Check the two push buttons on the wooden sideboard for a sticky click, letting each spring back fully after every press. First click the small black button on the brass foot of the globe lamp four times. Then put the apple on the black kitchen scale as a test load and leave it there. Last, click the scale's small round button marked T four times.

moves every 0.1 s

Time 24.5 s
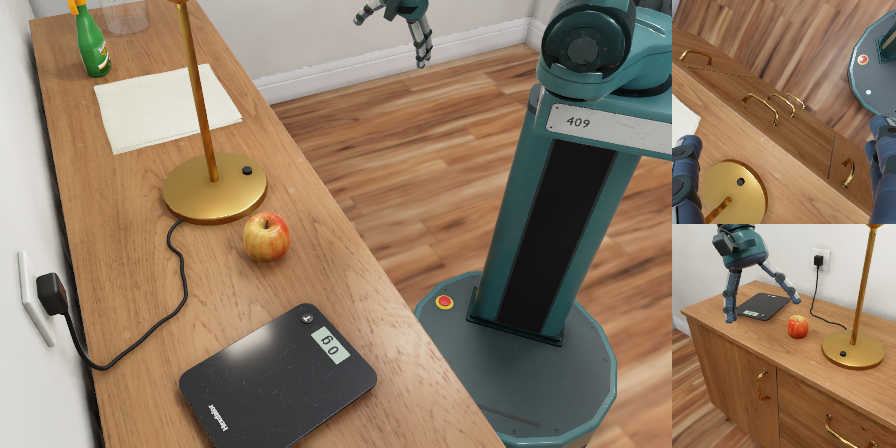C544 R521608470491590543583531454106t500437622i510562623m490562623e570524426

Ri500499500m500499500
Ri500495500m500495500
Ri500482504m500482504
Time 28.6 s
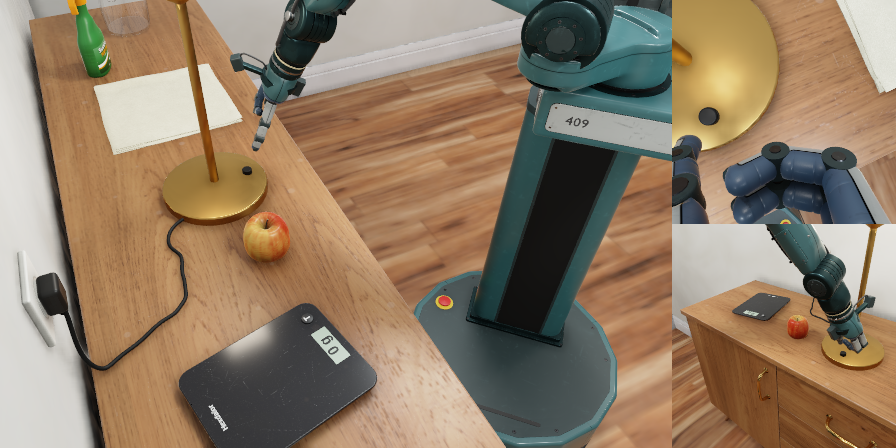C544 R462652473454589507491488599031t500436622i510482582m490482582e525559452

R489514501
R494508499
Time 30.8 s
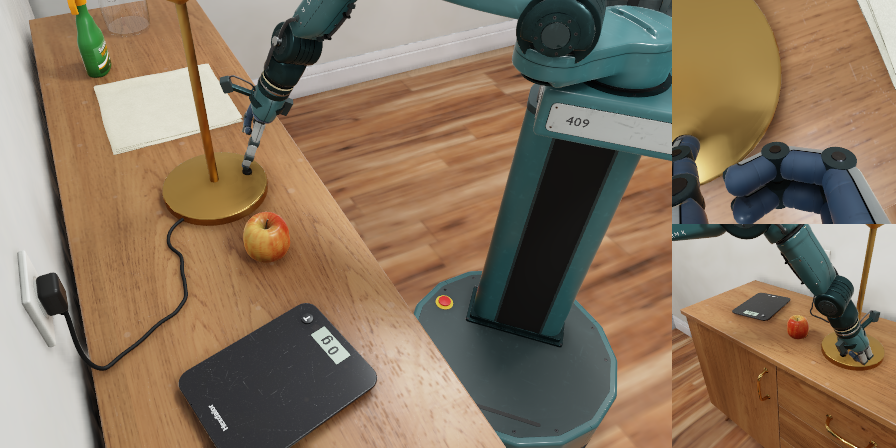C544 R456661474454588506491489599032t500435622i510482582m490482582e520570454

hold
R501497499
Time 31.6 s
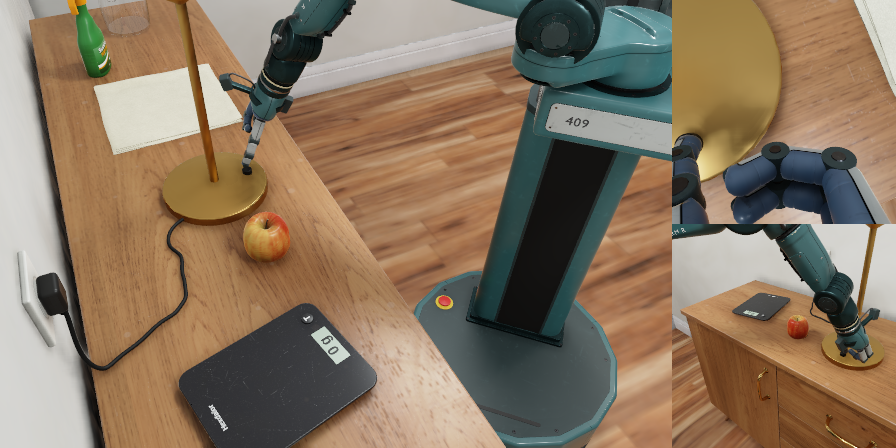C544 R456661473454589506491488599031t500436622i510482582m490482582e520569454

hold
R501498499
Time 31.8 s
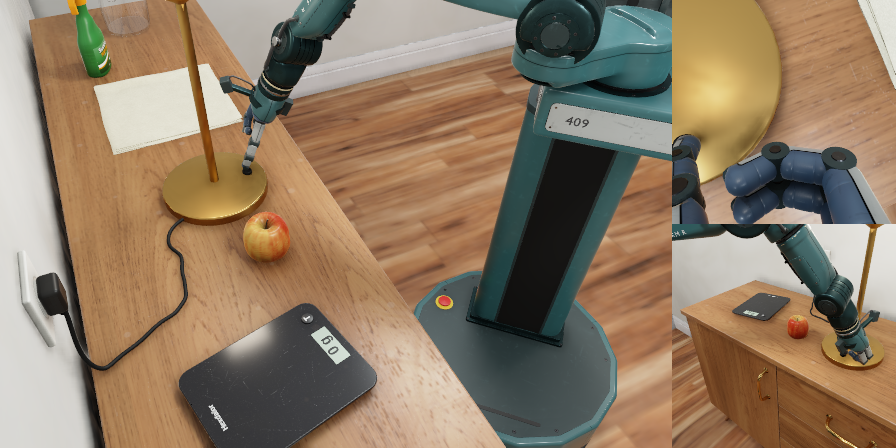C544 R456661473454588506491488599032t500436622i510482582m490482582e520569454

R501493499
R501491499
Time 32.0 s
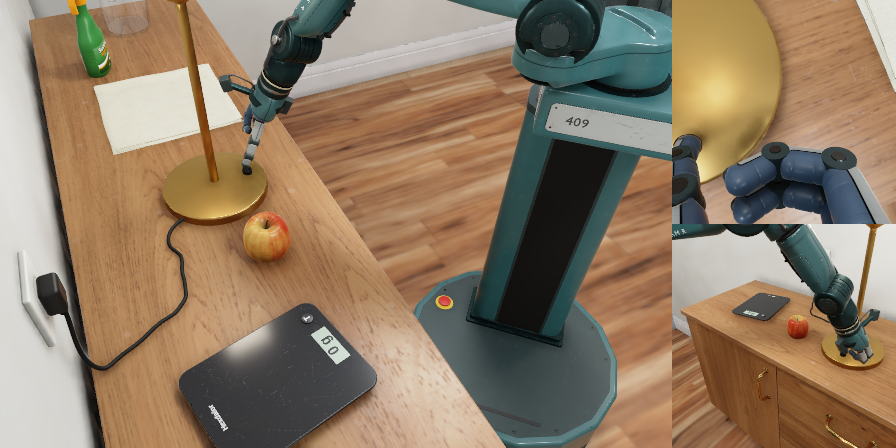C544 R456660473454589506491488599032t500436622i510482582m490482582e520568454

R501493500
R501502500
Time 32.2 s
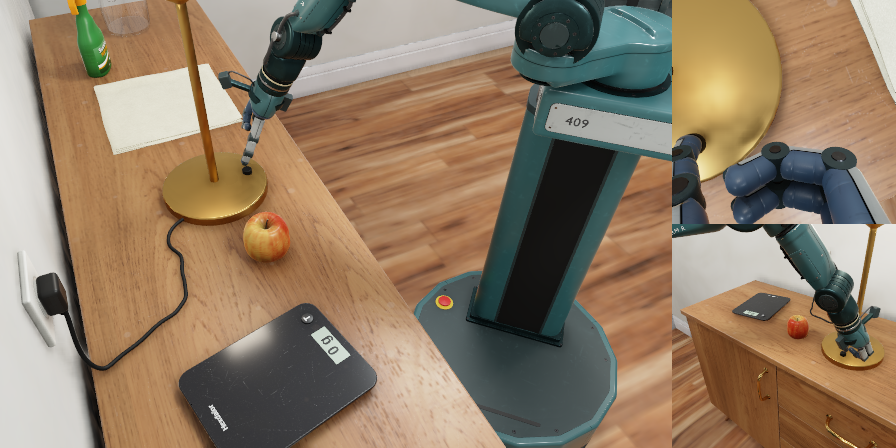C544 R456659473454588506490488599031t500436622i510482582m490482582e520567454

R501509500
R501509500
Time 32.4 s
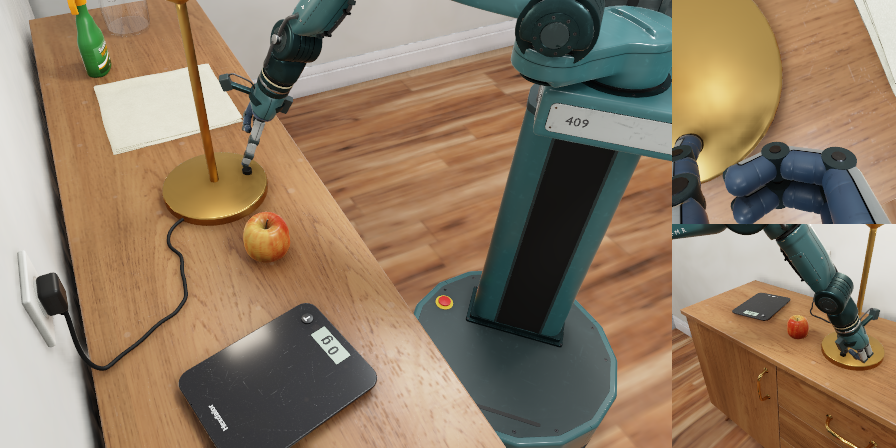C544 R456661473454589506491488599031t500436622i510482582m490482582e520569454

hold
R502497499
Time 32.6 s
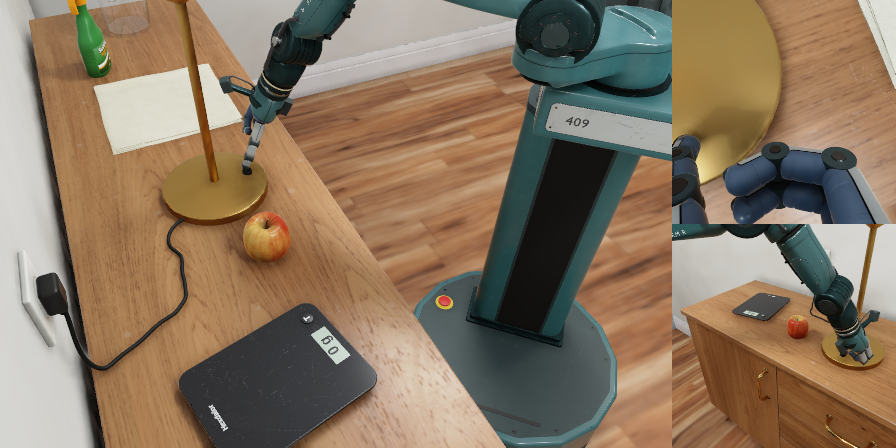C544 R456661473454588506491488599032t500436622i510482582m490482582e520569454

R501493499
R501492499
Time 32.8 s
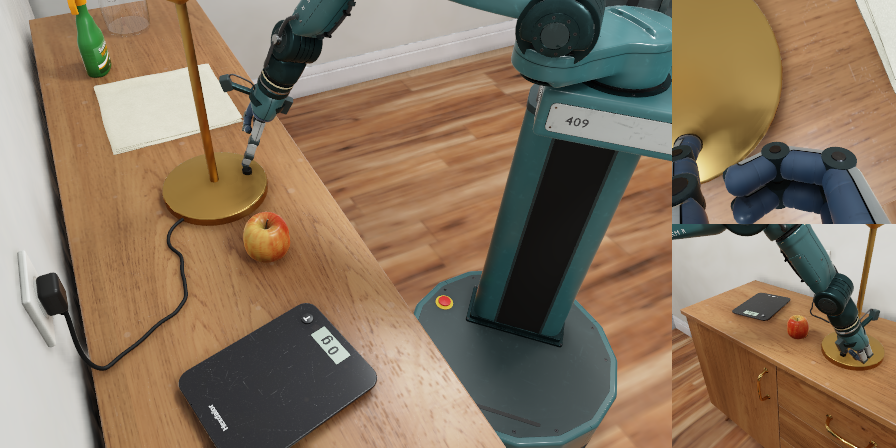C544 R456660473454589506491488599032t500436622i510482582m490482582e520568454

R501493500
R501501500
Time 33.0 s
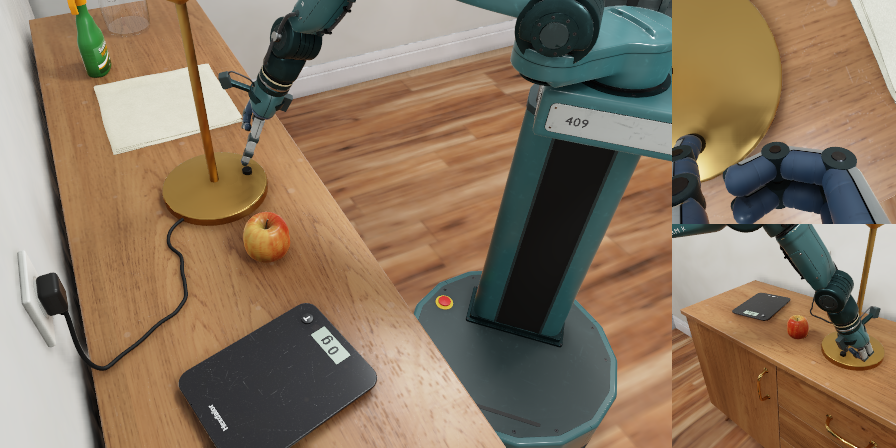C544 R456659473454588506490488599031t500436622i510482582m490482582e520567454

R501509500
R501509500
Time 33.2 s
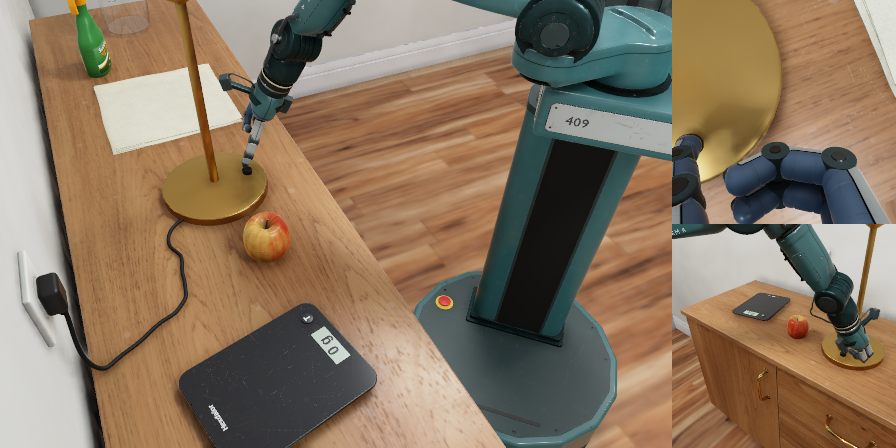C544 R456661473454589506491488599031t500436622i510482582m490482582e520569454

R501504500
R501498499
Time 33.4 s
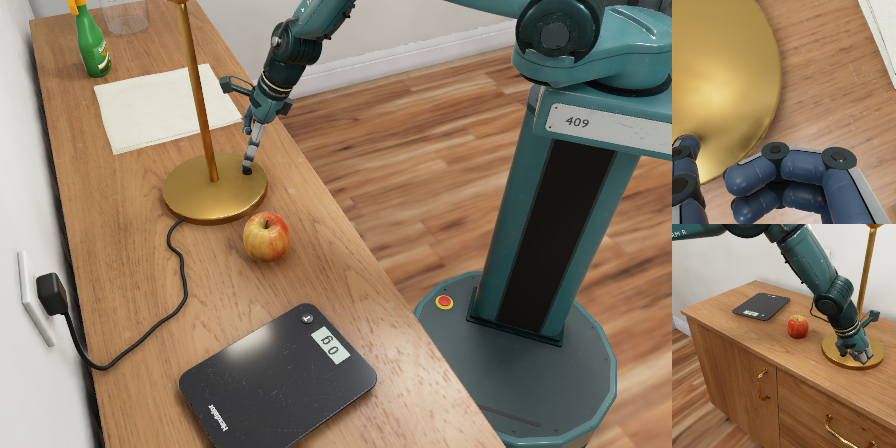C544 R456661473454588506491488599032t500436622i510482582m490482582e520569454

R501492499
R501488500
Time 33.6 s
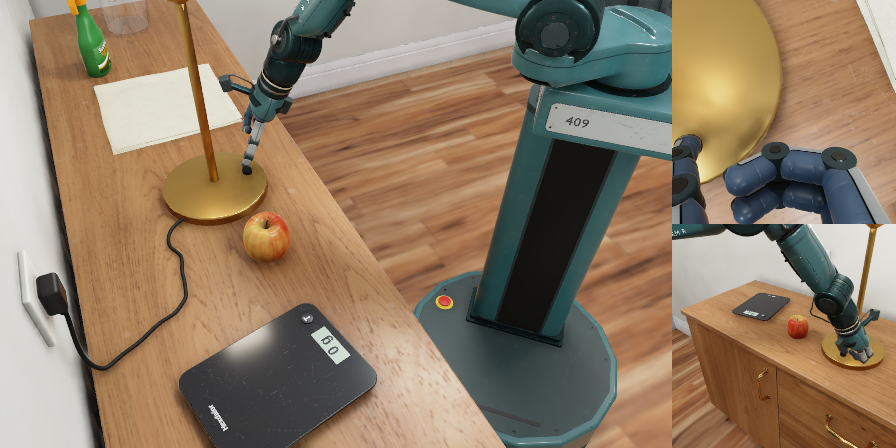C544 R456660473454589506491488599032t500436622i510482582m490482582e520568454

R501488500
R502492499
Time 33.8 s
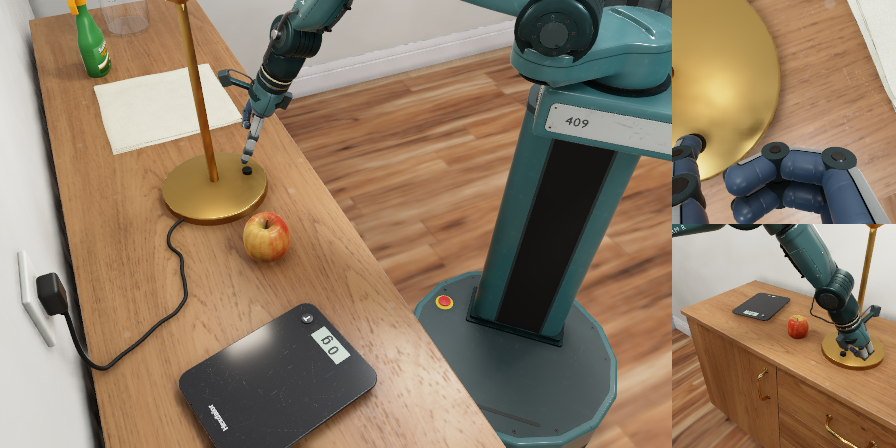C544 R456657473454588506491488599031t500436622i510482582m490482582e520566454

hold
R501499500
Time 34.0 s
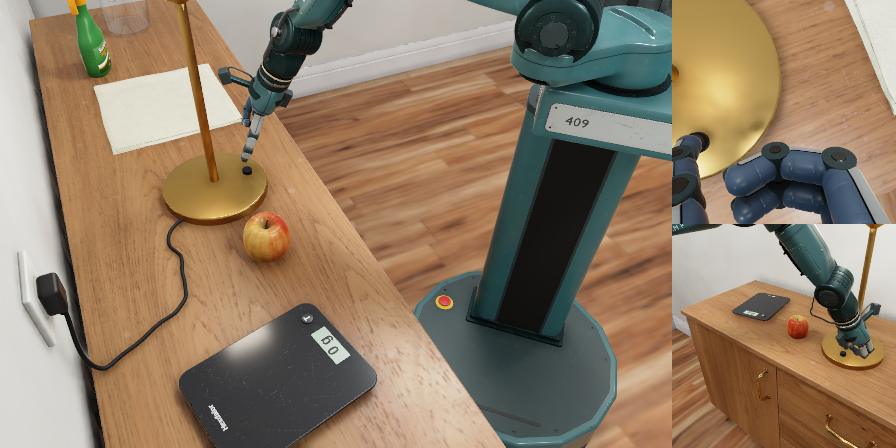C544 R457657473454588507491488599031t500436622i510482582m490482582e520565454

hold
R501498500t500506502i500511520m500511520
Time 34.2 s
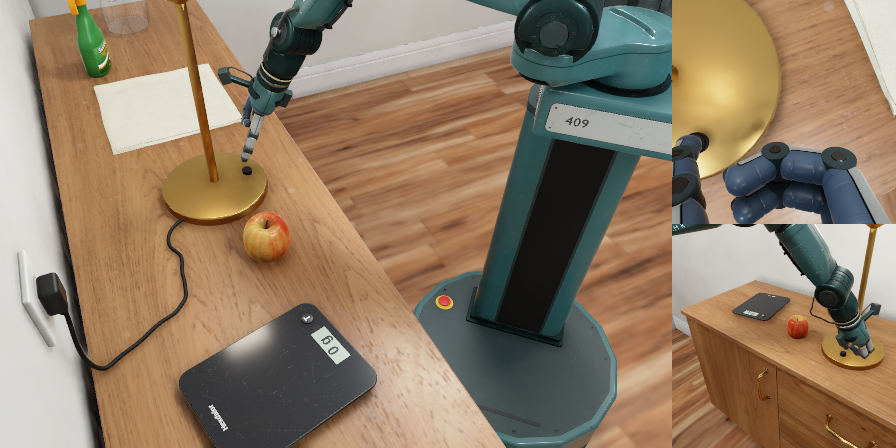C544 R456657473454588507490488599031t500436622i510482582m490482582e520565454

R504493499t500511500i500559542m500559542
R508486496t500502500i500568541m500568541
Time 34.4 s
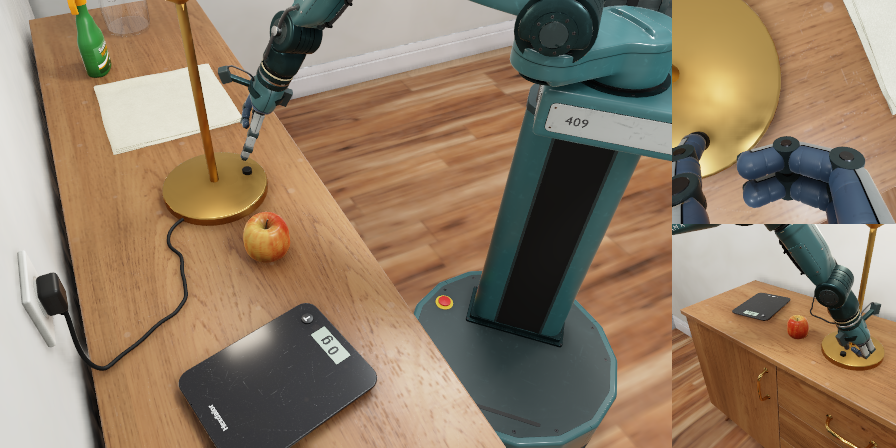C544 R457656473454588507491488599035t500441623i510490601m490490601e521564454

R512480490t500495499i500570523m500570523
R516476483499499500500t500492499i500544502m500544502
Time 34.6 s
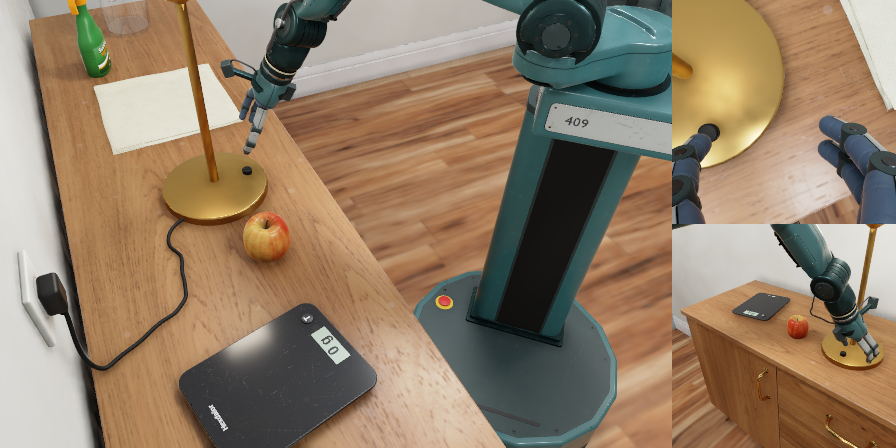C544 R459651471454588507490488599085t500441623i510540627m490540627e523560452

R519475473498498499500i500522496m500522496
R522477465498497499500
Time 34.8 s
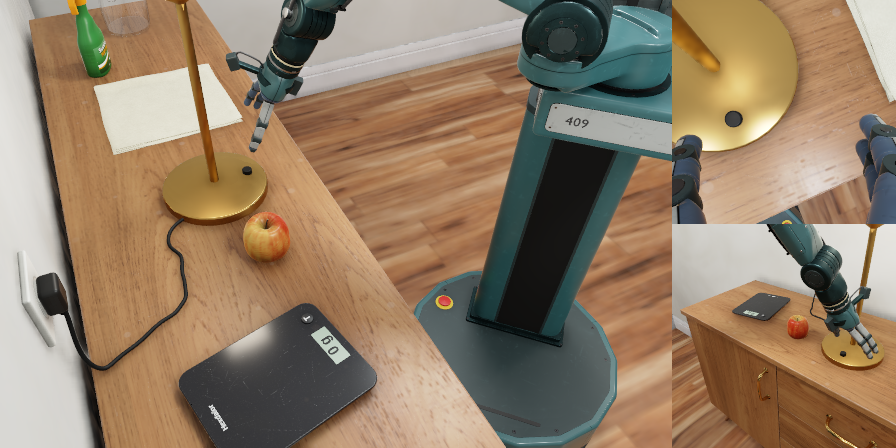C544 R463646466454589505489489599106t500436622i510559624m490559624e526554448

R523481460497497499500i500504499m500504499
R522484458497497499500
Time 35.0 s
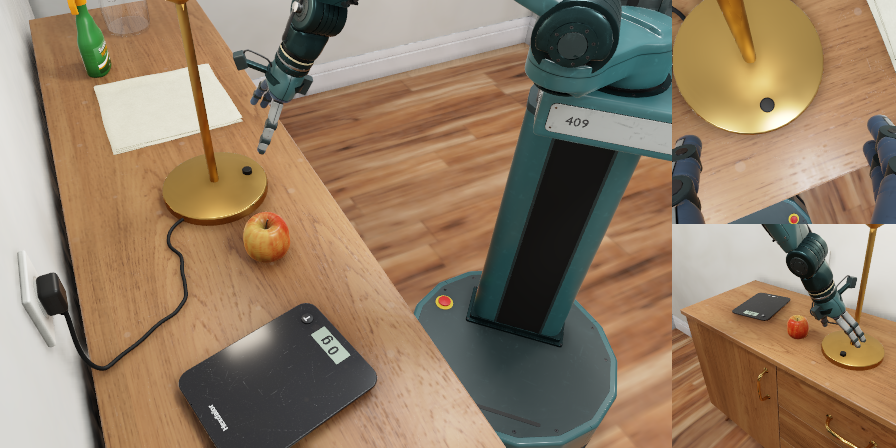C544 R467642458454589502487491599106t500436622i510562623m490562623e531549442

R521487456497496498500
R520491455496496498500
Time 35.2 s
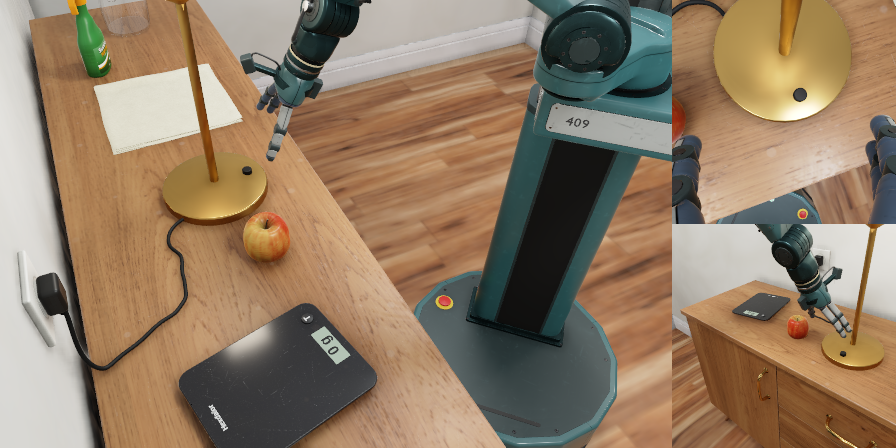C544 R472639448455589499484493598106t500436622i510563623m490563623e535546437

R519494455496497499500
R518496454497497499500
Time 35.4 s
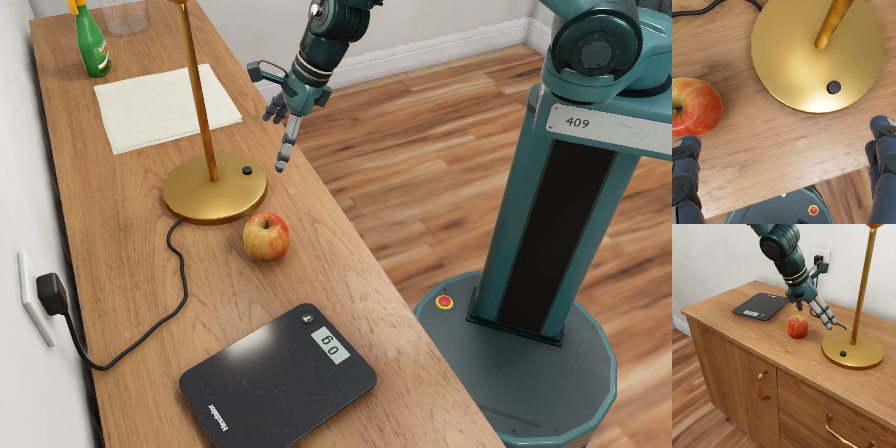C544 R476637438456589495482496598106t500436622i510563623m490563623e538543431

R517498454498497499500
R515501456498497499500
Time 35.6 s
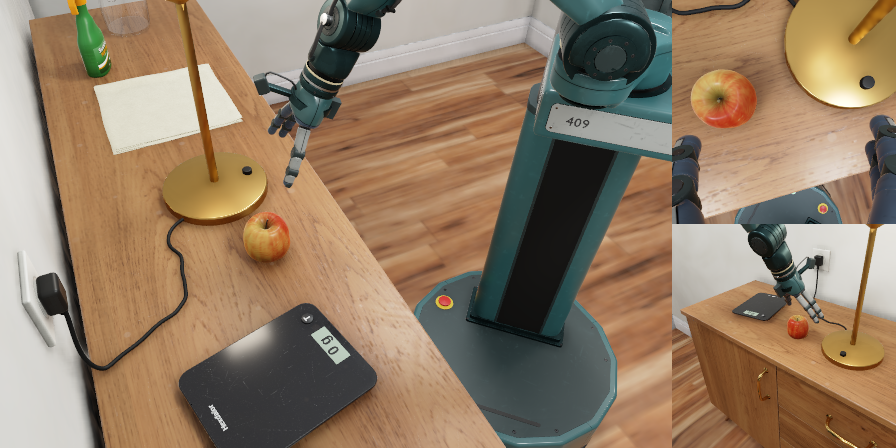C544 R479637428456590493480498598106t500436622i510563623m490563623e541542425

R511505463498498499500e509503478
R507508471
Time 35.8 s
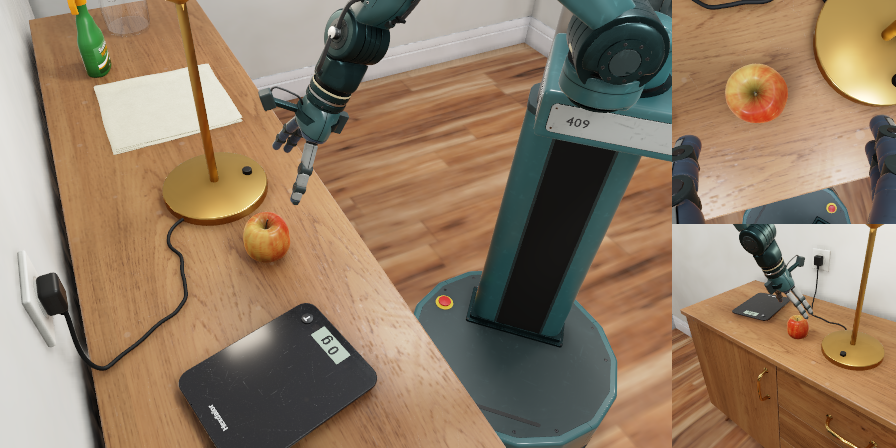C544 R481637421457590492478499598106t500436622i510563623m490563623e543543421

R502508481499499500500
R499508490
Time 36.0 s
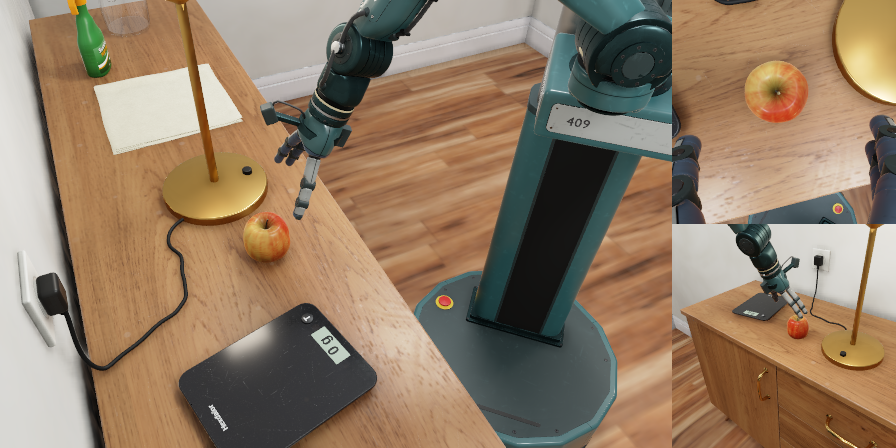C544 R482640415457590491477500597106t500436622i510563623m490563623e543544418

R499505497
hold
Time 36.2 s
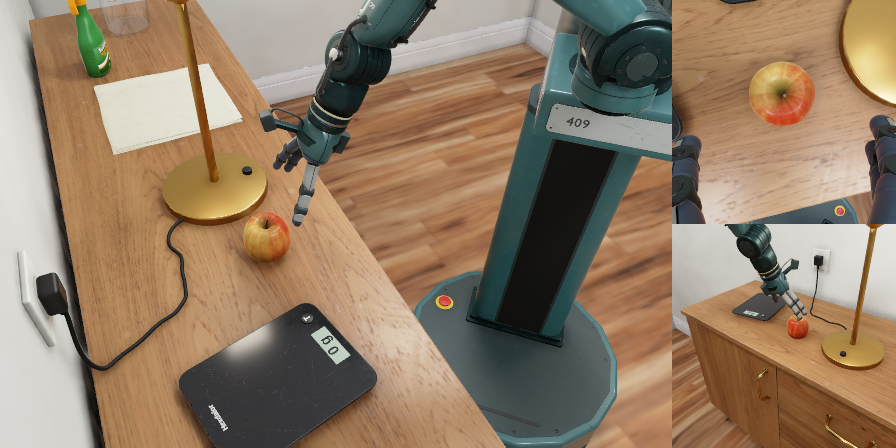C544 R482641414457590490477500597106t500436622i510563623m490563623e542546417

hold
hold
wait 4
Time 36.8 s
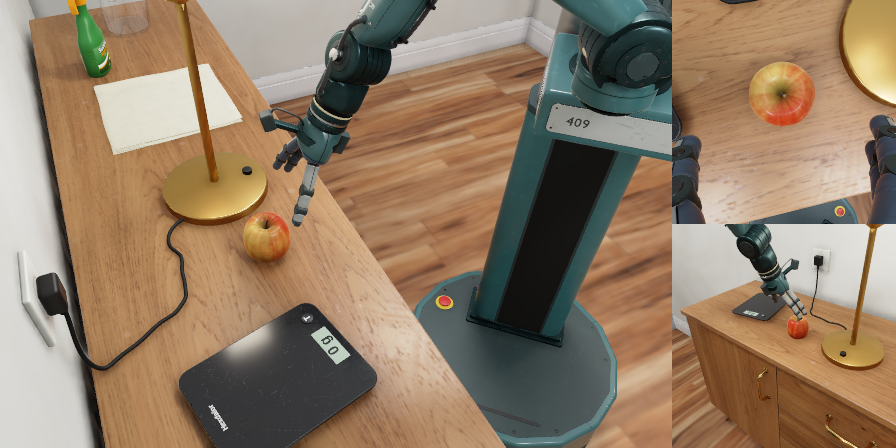C544 R482641414457590490477500597106t500436622i510563623m490563623e542546417

R498505501t500505500i500495500m500495500
R495511499
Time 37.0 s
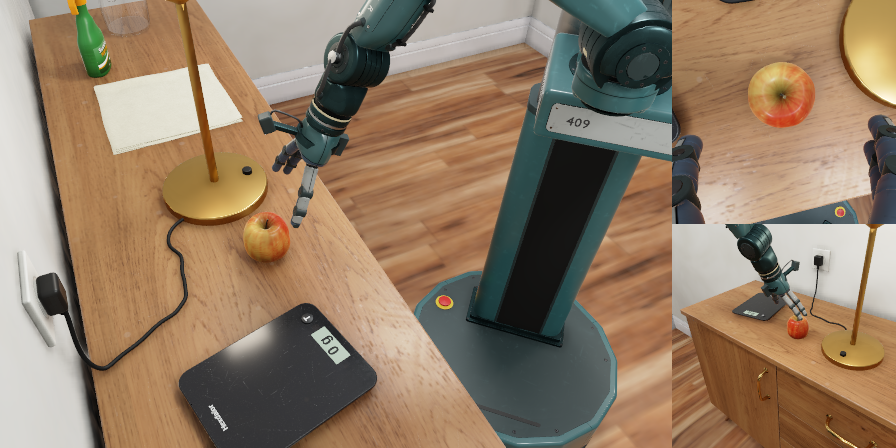C544 R481643414457590490477500597106t500438623i510560624m490560624e542546417

R492518498t500505500e494521497
R490523497t500504499i500497499m500497499
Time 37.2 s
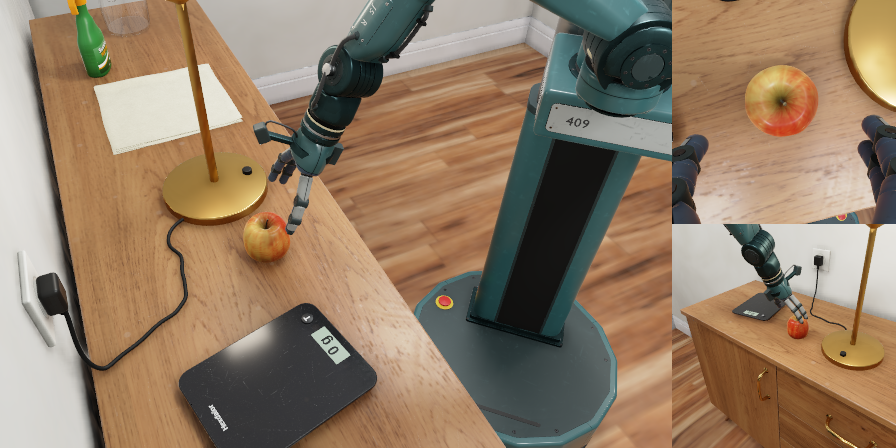C544 R480646414457590490477500597102t500441622i510558624m490558624e540550417

R488527497t500504500i500496500m500496500
R486530497t500504502i500497501m500497501
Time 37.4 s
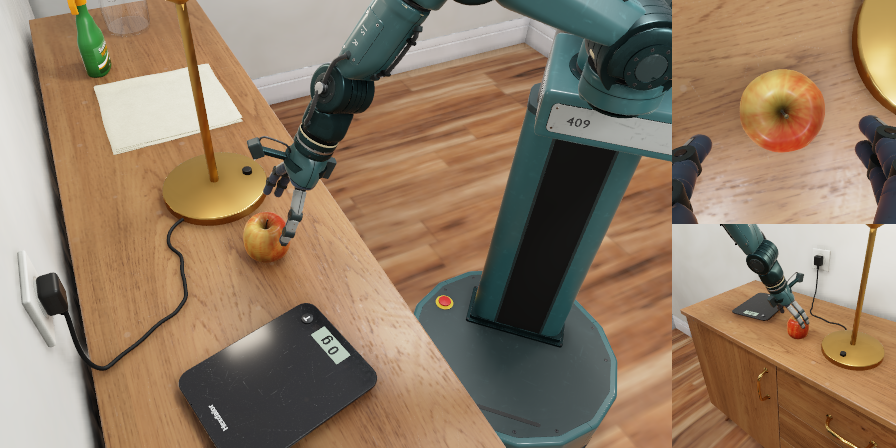C544 R476654413458590490477500597097t500444622i510555623m490555623e537556416

R486528497t500516503i500488502m500488502
R489522498t500503501i500497501m500497501
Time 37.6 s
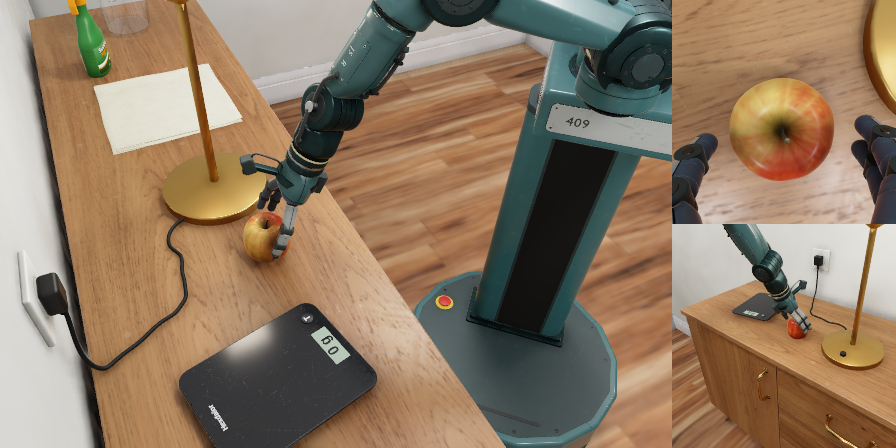C544 R473660412458590490477500597086t500451624i510551625m490551625e534562416

R493516499t500512501i500490501m500490501
R496510499t500493497i500505498m500505498
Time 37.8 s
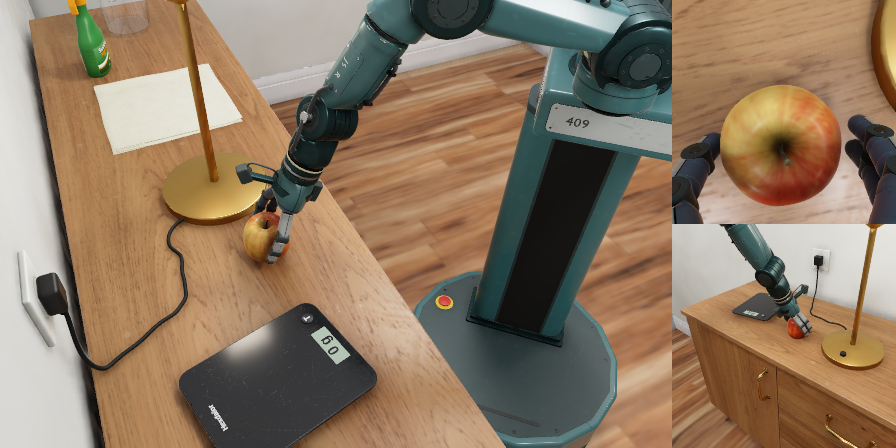C544 R472663411458590490477500597080t500453624i510548625m490548625e532566416

R498505499
R500501500
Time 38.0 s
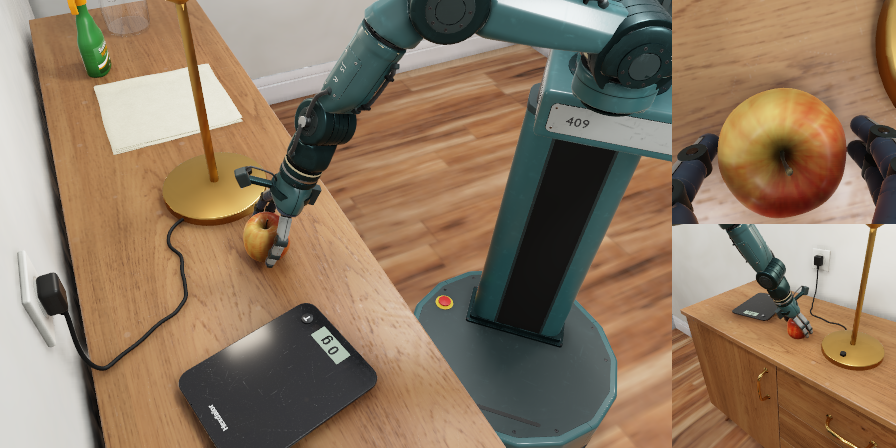C544 R471664411457590490477500597089t500448623i510552624m490552624e531568416

Rt500496499
hold
Rt500506500i500496500m500496500
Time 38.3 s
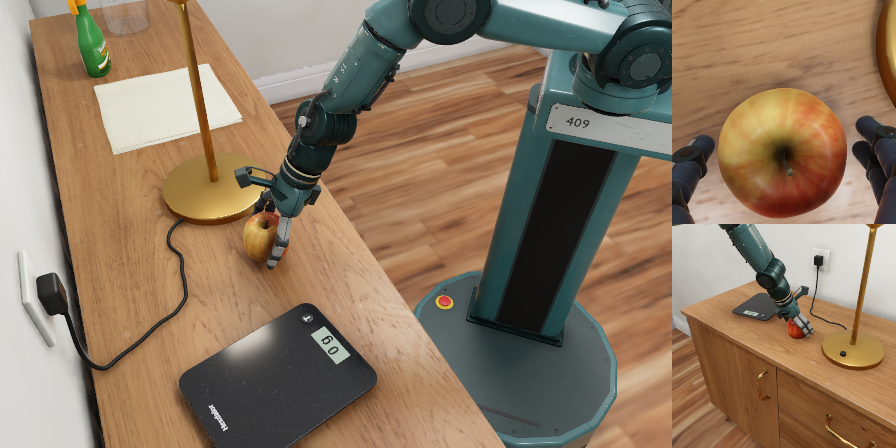C544 R471664411457590490477500597094t500446622i510554623m490554623e531568416

Rt500508500i500495500m500495500
Rt500506500i500495500m500495500
